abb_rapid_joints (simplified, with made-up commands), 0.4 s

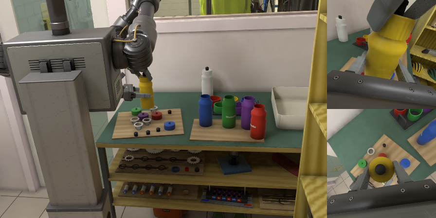R joints 120 8 -131 133 -72 -17 61, 476 -217 273, 45 -29 -84, -53 -85 0, 57. L joints 62 5 -107 85 13 -3 -116, 477 -221 188, 18 -97 -17, -98 -18 -1, 67. Torso joints 926. Base. Camera -1134 -446 830, 91 8 -41, 6 -100 -7
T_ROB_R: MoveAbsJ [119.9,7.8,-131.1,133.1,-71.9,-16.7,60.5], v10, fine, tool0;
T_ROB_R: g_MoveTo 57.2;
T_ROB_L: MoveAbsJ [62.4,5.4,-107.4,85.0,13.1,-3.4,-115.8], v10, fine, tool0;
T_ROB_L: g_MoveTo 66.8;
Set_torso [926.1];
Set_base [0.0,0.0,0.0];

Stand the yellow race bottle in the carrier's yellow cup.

T_ROB_R: MoveAbsJ [120.0,7.6,-131.0,133.3,-71.9,-16.6,60.9], v20, fine, tool0;
T_ROB_R: g_MoveTo 47.7;
T_ROB_L: MoveAbsJ [62.5,5.5,-107.3,85.2,13.1,-3.4,-115.8], v20, fine, tool0;
T_ROB_L: g_MoveTo 61.0;
Set_base [0.4,0.0,0.0];
